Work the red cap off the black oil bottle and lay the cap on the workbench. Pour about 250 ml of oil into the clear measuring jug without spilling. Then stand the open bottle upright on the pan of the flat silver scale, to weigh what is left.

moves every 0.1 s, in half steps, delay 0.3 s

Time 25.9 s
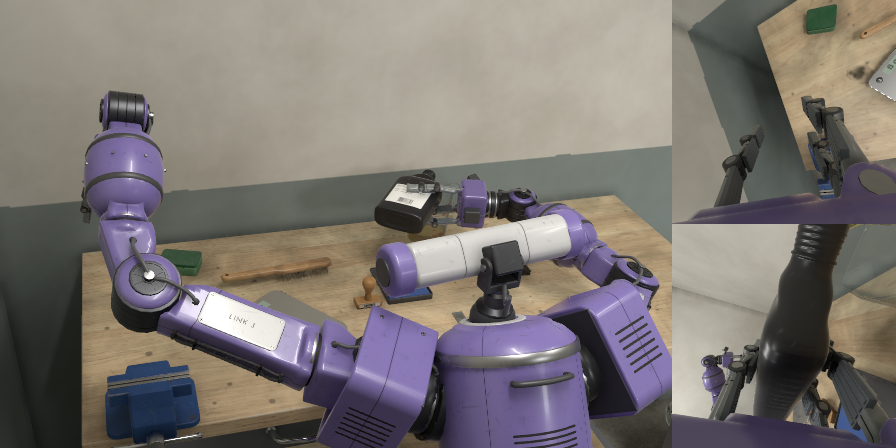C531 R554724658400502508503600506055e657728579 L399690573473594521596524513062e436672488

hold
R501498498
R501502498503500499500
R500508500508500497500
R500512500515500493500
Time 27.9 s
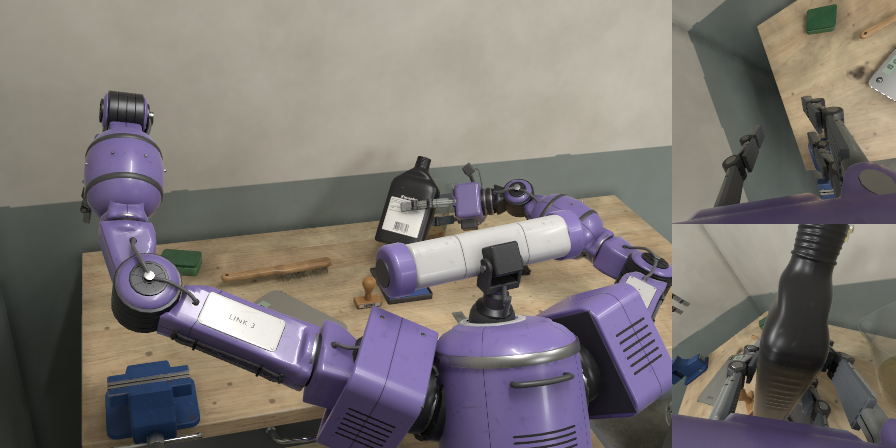C531 R553728655406528521534558574055e665719577 L399690573473594521596524513062e436673489

R472468462523498490500
R458472448520496493500
R444480434517494496500
R436488427512492496500
R431490423510492497500
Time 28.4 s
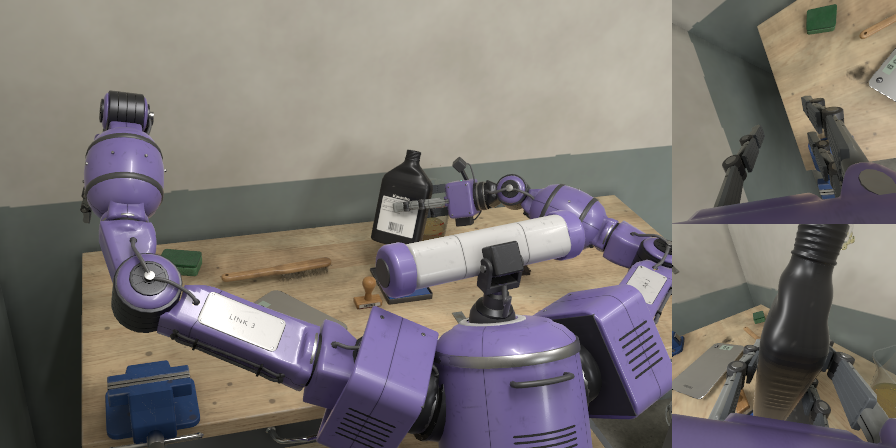C531 R544720643409532528538531587055e668710576 L399690573473594521596524513062e436673489

R431490423510494497500
R430492420511494498500
R430494418511492498500
R430500420510492495500
R431502423510492495500e449524528
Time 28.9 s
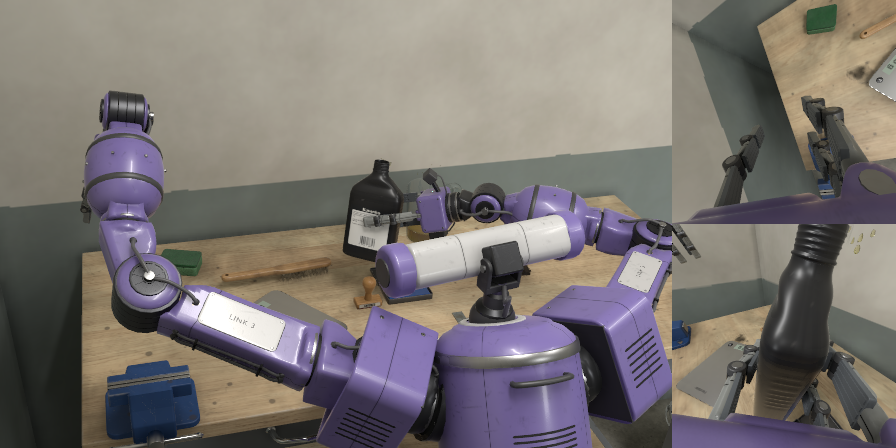C531 R524718622409532526533519592055e662701580 L399690573473594521596524513062e436673489

R431504423511492498500e438532528
R431506423511494498500e436538527
R433510423510494497500e424538525
R433512428510494497500e421536522
R442528439509494499500e430540514
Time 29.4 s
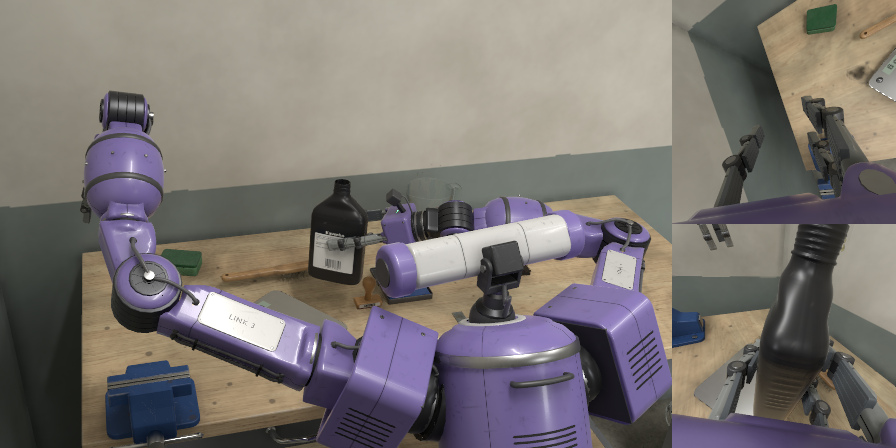C531 R507720602409534524529509595055e647709588 L399690573473594521596524513062e436673489

R451542454506494500500e442544506
R463556473504496500500e460552500
R475562488e472554494
R486560497e488546491
R494546498
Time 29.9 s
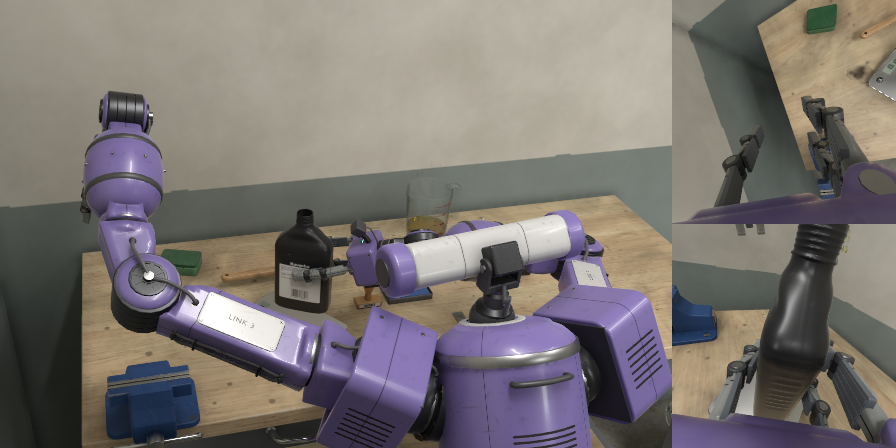C531 R491730588409534523524501597055e629721591 L399690573473594521596524513062e436672488

R500530500
R500516500
R500506500
hold
hold
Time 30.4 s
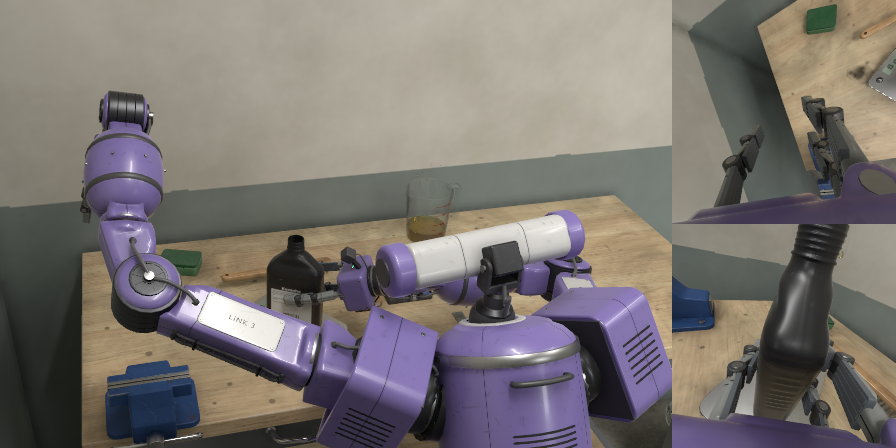C531 R489741588409534522524501597055e627731589 L399690573473594521596524513062e436672488

R503502499501500498537
hold
R502502501
hold
hold
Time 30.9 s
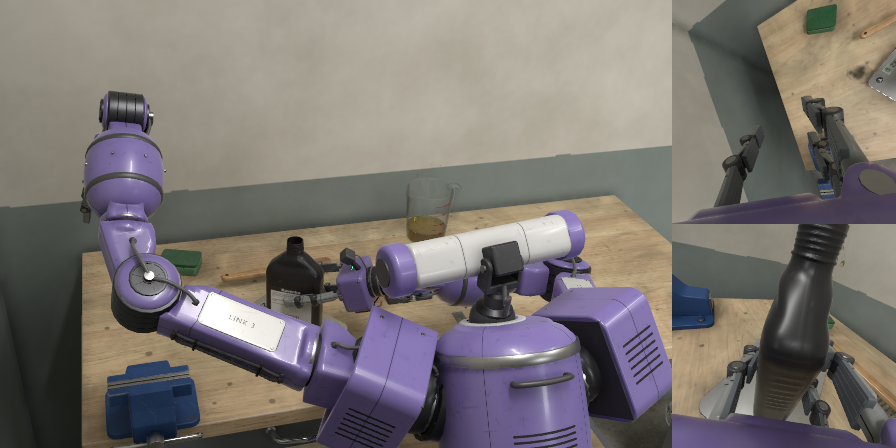C531 R489742588409534523524500597055e627730589 L399690573473594521596524513062e436672488

hold
hold
hold
R503498499
R510496497
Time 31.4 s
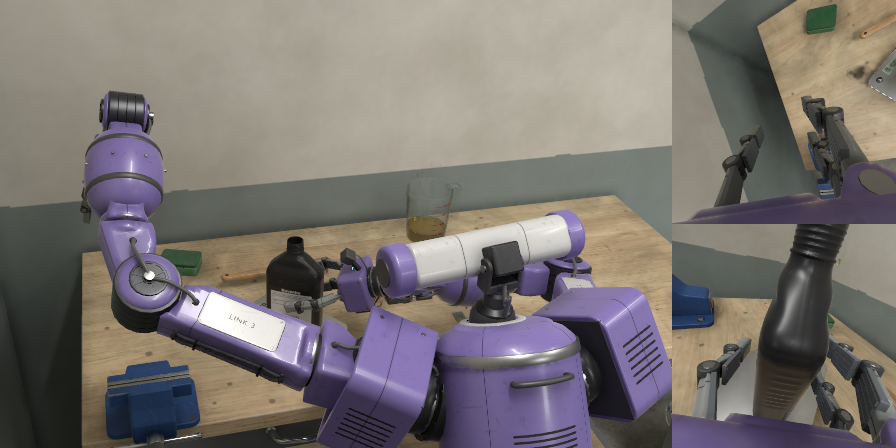C531 R489742588409535523524500597092e627730589 L399690573473594521596524513062e436672488

R526492495
R542484490
R559476484e556476493
R574468481e573464489
R578458480e578454485
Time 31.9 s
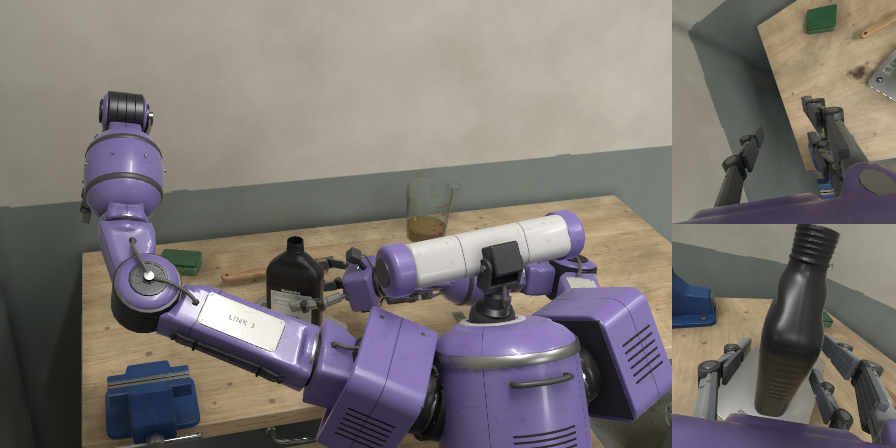C531 R496739586409535523524500597092e633729589 L399690573474594521596524513062e436672488

R578448480e580444481
R567448482e569440481 L500500500
R550454487e551446483
R533466493e537460486
R517478496e520476493
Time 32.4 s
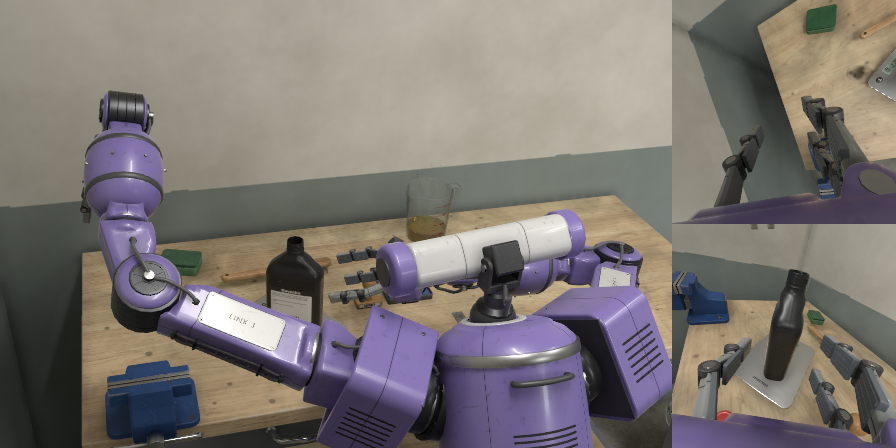C531 R516727581409535523524500597092e653716584 L399689573474594521596524513062e436672488

R505490498e505488498
Re504496500
hold
R502500501
hold
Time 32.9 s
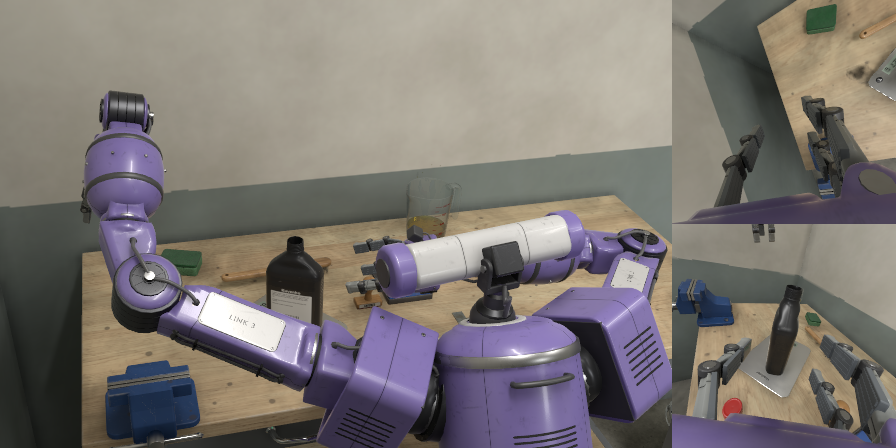C531 R520723580409535523524500597092e658710582 L399689573473594521596524513062e436672488

R500500500
hold
hold
hold
hold
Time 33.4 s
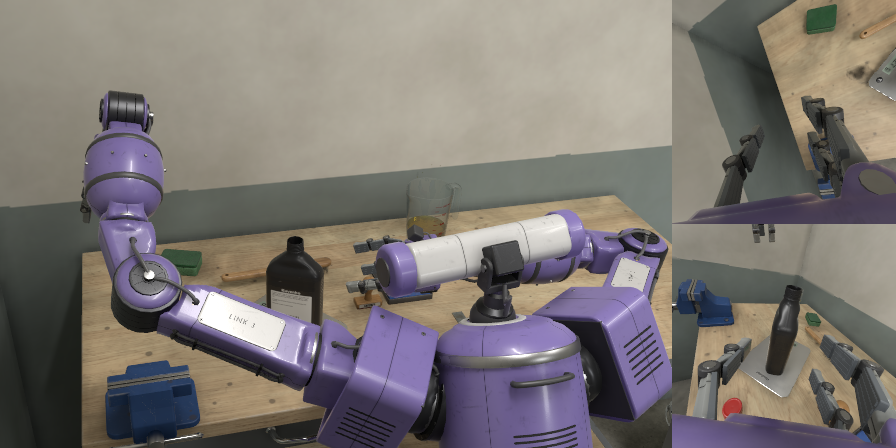C531 R520723580409535523524500597092e658710582 L399689573473594521596524513062e436672488

hold
hold
hold
hold
hold
